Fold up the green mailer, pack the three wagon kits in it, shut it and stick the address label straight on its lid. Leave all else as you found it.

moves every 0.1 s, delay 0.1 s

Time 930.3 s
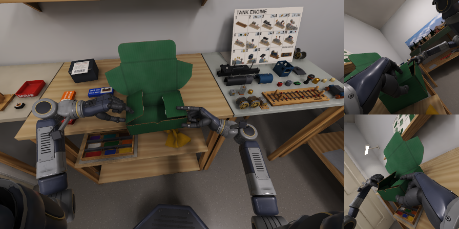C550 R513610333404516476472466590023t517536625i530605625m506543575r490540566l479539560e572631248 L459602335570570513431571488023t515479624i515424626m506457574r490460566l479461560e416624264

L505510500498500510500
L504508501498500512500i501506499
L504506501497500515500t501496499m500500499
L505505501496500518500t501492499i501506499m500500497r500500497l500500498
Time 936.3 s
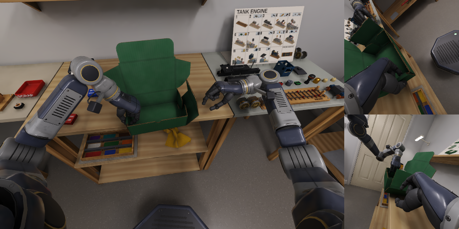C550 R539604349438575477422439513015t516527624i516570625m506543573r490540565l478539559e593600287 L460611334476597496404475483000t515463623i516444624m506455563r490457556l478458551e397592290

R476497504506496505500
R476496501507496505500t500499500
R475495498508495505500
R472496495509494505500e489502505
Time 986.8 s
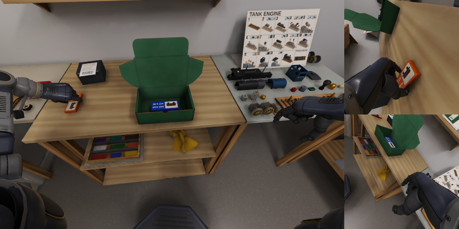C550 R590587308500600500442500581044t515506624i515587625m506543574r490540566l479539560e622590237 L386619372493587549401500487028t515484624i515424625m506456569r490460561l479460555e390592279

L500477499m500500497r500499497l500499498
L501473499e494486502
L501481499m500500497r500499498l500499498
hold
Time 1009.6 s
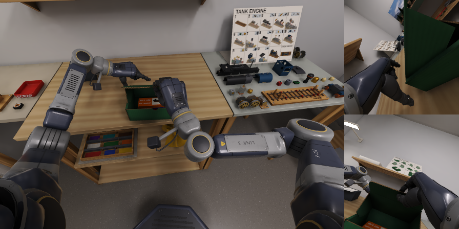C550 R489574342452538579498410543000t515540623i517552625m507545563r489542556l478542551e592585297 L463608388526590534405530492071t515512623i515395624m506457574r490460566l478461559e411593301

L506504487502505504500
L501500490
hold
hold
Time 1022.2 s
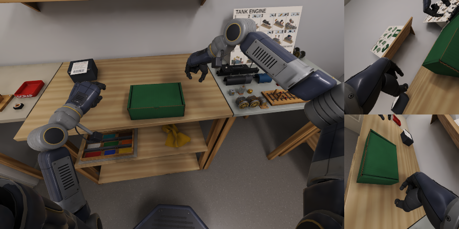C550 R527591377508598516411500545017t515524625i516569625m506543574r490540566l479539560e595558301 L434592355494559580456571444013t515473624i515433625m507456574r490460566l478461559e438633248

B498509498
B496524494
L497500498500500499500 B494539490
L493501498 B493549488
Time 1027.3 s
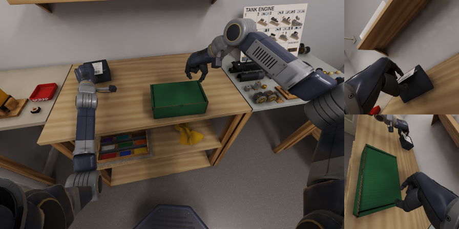C550 R527591376508598516411500546017t515524625i516569625m506543574r490540566l479539560e595558301 L405603405474558578518582445013t515473624i515433625m507456574r490460566l478461559e431624278

hold
hold
Lt500495500i500504500
hold
Lt500495500i500504500
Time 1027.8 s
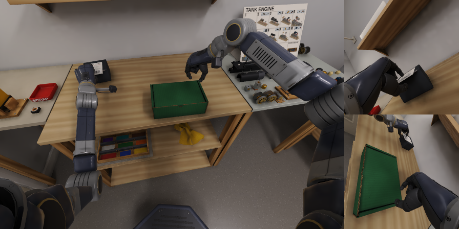C550 R527591376508598516411500546017t515524625i516569625m506543574r490540566l479539560e595558301 L405603404474557578518582445010t515471624i515435625m507456574r490460566l478461559e432624278

Lt500495500i500504500
Lt500496500i500504500
Lt500496500i500504500
Lt500495500i500505500
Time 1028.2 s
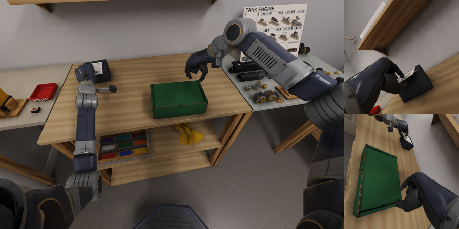C550 R527591376508598516411500546017t515524625i516569625m506543574r490540566l479539560e595558301 L405603404474557578518582445002t515465624i516440625m507456574r490460566l478461559e432624278

Lt500495500i500505500
Lt500495500i501505500
Lt500495500i500501500
Lt501497499i501504499
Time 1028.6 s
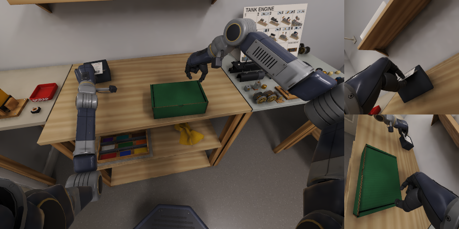C550 R527591376508598516411500546017t515524625i516569625m506543574r490540566l479539560e595558301 L405603404474557578518582445000t515462625i516443626m507456574r490460566l478461559e431624278

Lt501493497i501508497m500500499r501500499l501499499
Lt501490496i502513495m500500497r501500497l501499497
Lt501490496i502513495
Lm500500497r500500497
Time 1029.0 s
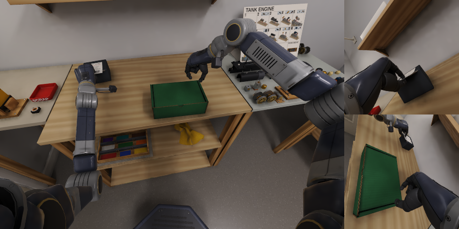C550 R527591377508598516411500546017t515524625i516569625m506543574r490540566l479539560e595558301 L405603405474557578518582446000t515459624i516444626m507456572r490460564l479461557e431624278

Lm500500497r500500497l501500498
L500498499m500500497l501500498
L500493499m500500497r500500497l500500498
L500487500m500500497r500500497l500500498
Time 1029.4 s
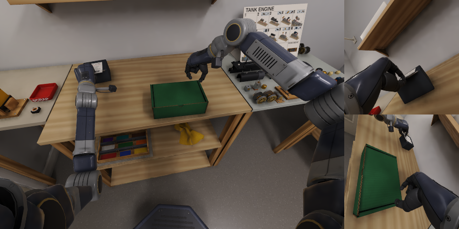C550 R527591376508598516411500546017t515524625i516569625m506543574r490540566l479539560e595558301 L405602405474557578518582446000t515458623i516445625m507456569r491460561l479460555e431624278

L500483501m500500497l500500498
L500478501m500500497r499499497l500499498
L500476501e488491509
L499472501m500499498l500499499
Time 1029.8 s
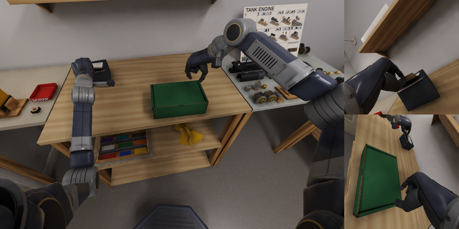C550 R527591376508598516411500546017t515524625i516569625m506543574r490540566l479539560e596558301 L405595406474557578518582445000t515457623i516447625m507456565r490460558l479460552e429622281

L499470501
L500467500m500499498r500498499l500499499
L501464498
L501470496
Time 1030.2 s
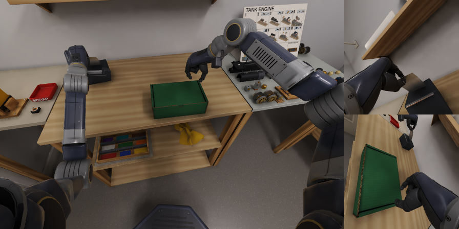C550 R527591376508598516411500546017t515524625i516569625m506543574r490540566l479539560e596558301 L405582406474558578518582445000t515457623i516447625m507455563r490458557l478459551e424617286

L501485497
hold
hold
hold
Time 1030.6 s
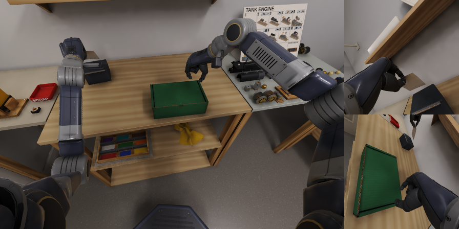C550 R527591376508598516411500546017t515524625i516569625m506543574r490540566l479539560e595558301 L405576406474558578518582445000t515457623i516447625m507455563r490458556l478458551e422615288

L522499491501501499500
L544499483501502498500
L553499480501502498500
L552499480501501498500
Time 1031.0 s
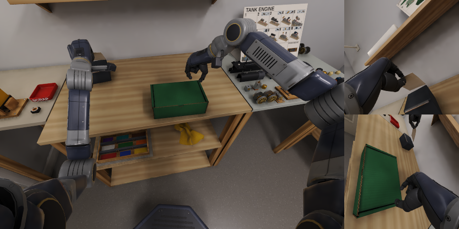C550 R527591376508598516411500546017t515524625i516569625m506543574r490540566l479539560e596558301 L417576401477557579518582446000t515457623i516447625m507455563r490458556l478458551e427618287

L551499480500501498500e519509495
L551499481500502498500
L551499481500502498500
L551499480500502498500
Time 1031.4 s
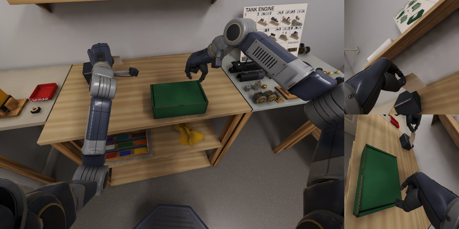C550 R527591376508598516411500546017t515524625i516569625m506543574r490540566l479539560e595558301 L440576393480557579520582446000t515457623i516447625m507455563r490458556l478458551e436622284

L551499480501502498500
L551499481501502498500
L551499481500502498500
L550500481500502498500
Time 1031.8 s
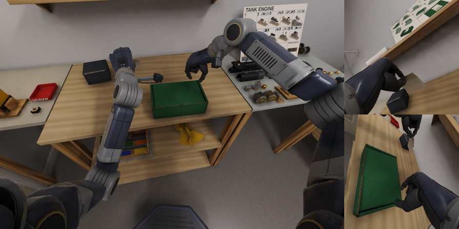C550 R527591376508598516411500546017t515524625i516569625m506543574r490540566l479539560e595558301 L459576385484557581520582446000t515457623i516447625m507455563r490458556l478458551e444624282

L551500481501502498500e514497505
L551499481501502498500
L550499481500502498500
L550499481500502498500
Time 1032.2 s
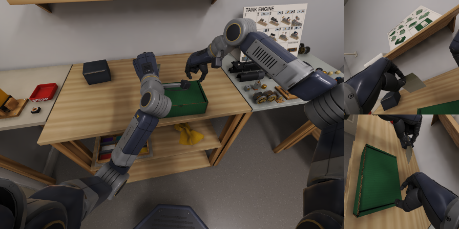C550 R527591376508598516411500546017t515524625i516569625m506543574r490540566l479539560e595558301 L484576376488557582522582446000t515457623i516447625m507455563r490458556l478458551e451624284

L551499480500502498500
L549501481500502498500
L542508484501501498500
L532517487501501498500
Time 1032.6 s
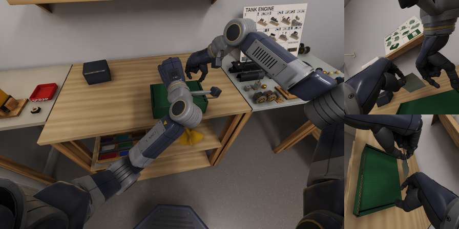C550 R527591376508598516411500546017t515524625i516569625m506543574r490540566l479539560e595558301 L506577367492557582522581446000t515457623i516447625m507455563r490458556l478458551e460621287

L518525490
L506529491
L500529491
L500527491
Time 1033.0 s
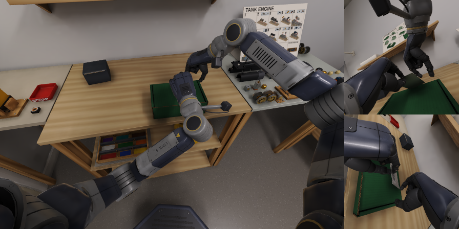C550 R527591377508598516411500546017t515524625i516569625m506543574r490540566l479539560e595558301 L513588363493556582523581446000t515457623i516447625m507455563r490458556l478458551e462623282

L501524491
L500520491
L500511494
L500503497
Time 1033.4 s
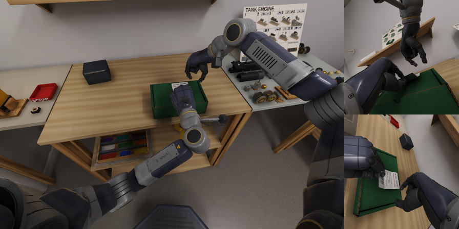C550 R527591377508598516411500546017t515524625i516569625m506543574r490540566l479539560e595558301 L514598360494556582523581446000t515457623i516447625m507455563r490458556l478458551e458627276

hold
hold
R483506502
R468514505
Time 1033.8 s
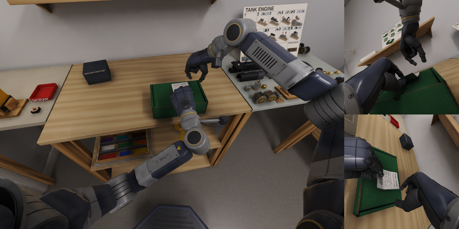C550 R527591377508598516411500546017t515524625i516569625m506543574r490540566l479539560e595558301 L514598359494556582523581446000t515457623i516447625m507455563r490458556l478458551e458627275

R463518506
R467518505e477506511
R480518502e486506506 Le498499503
R493518500e495509502
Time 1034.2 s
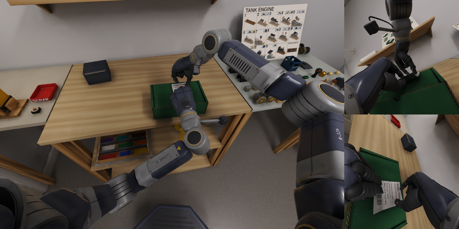C550 R512600379508599515411500545017t515524625i516569625m506543574r490540566l479539560e586561306 L514598359494557582523581446000t515457623i516447625m507455563r490458556l478458551e458628275

R499512499e499508500
Re499506500
Rt501501500i500502501
Rt501502500
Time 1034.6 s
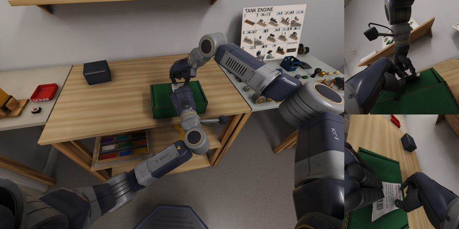C550 R511600381508598516411499546018t514523624i515568625m506543574r490540566l479539560e584562308 L514598360494556582523581446000t515458623i516447625m507455563r490458556l478458551e458627277

Lt501495498i501507497
Rt501503500i499503502 Lt500498499i500502499
Ri499504502 Lt500501500i500499500
R501512499499499499500 Lt500502500i500498500
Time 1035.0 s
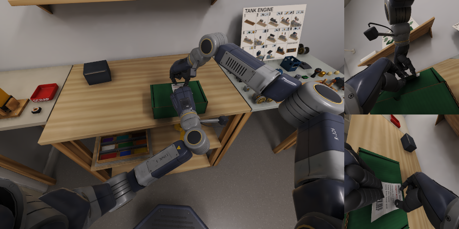C550 R511600381507598517411499546018t514522625i515567625m506543574r490540566l479539560e584562308 L514598360494556582523581446000t515458623i516446625m507455563r490458556l478458551e458627277

Rt502504499i500506501 Lt500503500i499497500
Lt500504500i499495500
Rt502504500i500507501 Lt500510501i499492501m500501505r500501502l501502502
Rt502504500i500507501 Lt500512501m500501504r500502506l500502505
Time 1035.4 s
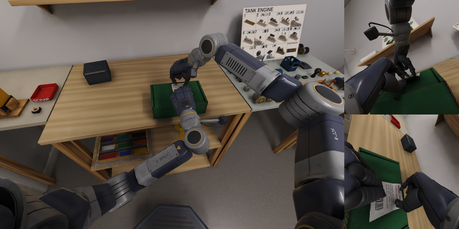C550 R511600381507598517411498545016t515524624i515567625m506543574r490540566l479539560e584562308 L514598360494556582523581446000t515462623i516443625m507455563r490458556l478458551e458627277

Ri500508501 Lt501512501i499495501m500501508r500500505l500501504
Lt501508500m499500505r500501503l500501503
L500499498t502505500r500500502l500500502
Ri500508502 L501497491m500500502r500500502
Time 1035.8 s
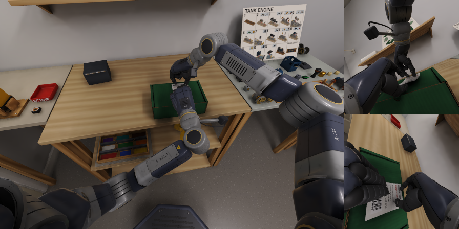C550 R511600381507598517411499545016t515525624i515568625m506543574r490540566l479539560e584562308 L513598360493556582523581446012t514473624i515436626m506456570r490459561l478460556e458627277

L500494483499501500500m500500502r500500502l501500502
Ri499509502 L491492480497506503500t500502500m500500502r500500502l501500502
L476494486494511506500t500498500m500500502r500500502
Rt501502500i499509501 L467496492492513507500t499496500m500500502r500500502l500500502
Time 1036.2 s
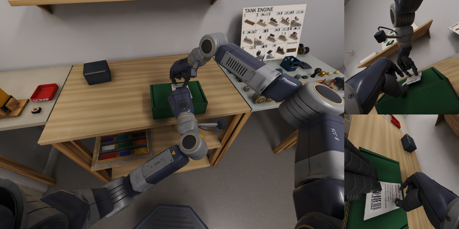C550 R511600381507598517411498545015t515526624i515568625m506543574r490540566l479539560e584562308 L511596354496559581517580443014t516475624i515436626m506456572r490459564l479461558e456629274

R500510500t501501500i499509501 L464496494492514507500t499496500
R501502497 L463495497492514506500r500501501
R501494492 L462493500492513506500
R502494482t500499500 L460490505492513504500
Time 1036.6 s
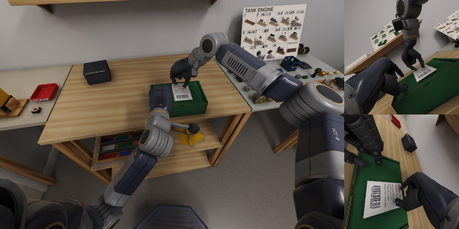C550 R512600379508598516411500545017t516526624i515573626m506543574r490540566l479539560e585562307 L496594352506568573497573432010t515471624i515436626m506456574r490460566l478461560e448632261

R504499475t499498500i500498500e517498492 L458488508491514503500
R503508481i500494499e512502494 L457486510490514503500
R501513492i500493499e505506497 L457486512490514503500
R500512498i501494499 L457488514490515502500
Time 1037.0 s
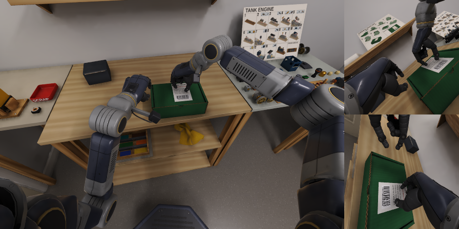C550 R512600372507598517411499545019t515525624i514574626m506543574r490540566l479539560e590561304 L477589356515578561479562425010t515471624i515436626m506456574r490460566l478461560e443631266

R501510498i502494499 L459488513490514502500
R502502495t500502499 L474492508493510501500
R504493490t501507499i502491499m500500498r500500498l500500498 L492497502
R505492480t501511498i502488498m500500497r500500497l501500497
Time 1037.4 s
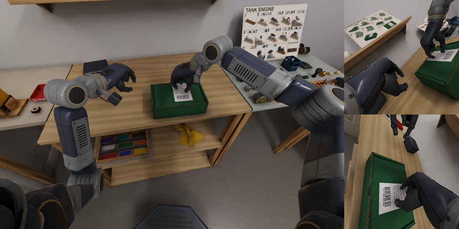C550 R513600371507598517411499545018t515525624i515572625m506543574r490540566l479539560e592562304 L464585360522585548465553423010t515471624i515436626m506456574r490460566l478461560e433623281

R505497472t501512497i501488497m500500497r500500497e515497491 L502498497
R503507479t500494501i499504501m500500502r500500502l500500502e512503492
R501514492m500500502r500500502l500500502e504507497
R500512499
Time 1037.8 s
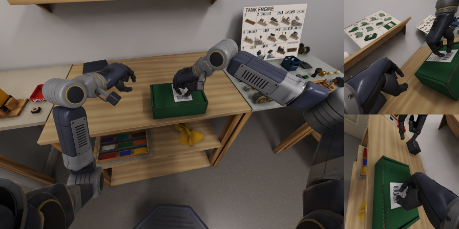C550 R514601362508598516411500545006t516532623i516563624m506543572r490540565l479539558e597561300 L464585360522585548464553423010t515471624i515436626m506456574r490460566l478461560e432624281

Ri499507502m500501501r500500501
Rt500494501i499509502
Rt500493501i499510502
Rt500492502i499511502m500500501
Rt500492502i499513502
Rt500492502i499514503
